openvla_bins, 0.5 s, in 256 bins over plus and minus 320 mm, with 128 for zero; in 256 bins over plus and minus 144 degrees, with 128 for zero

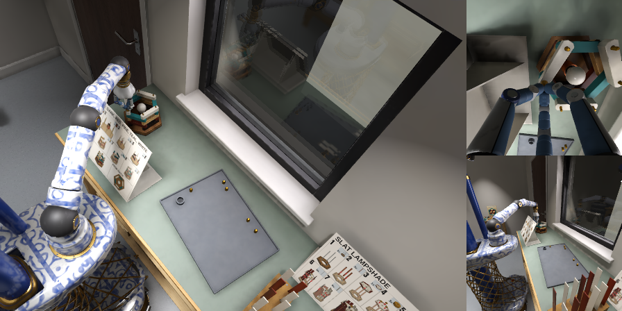R -496 -231 1565, -15 53 84, 96 -14 26, 2, tips 0 -9 147, 8 4 147, -8 5 147. Base. Camera 1423, 15 -53 -83

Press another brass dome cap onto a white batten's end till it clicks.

152 138 116 128 128 128 50 128 122 128 133 131 128 123 131 128 128 128 128
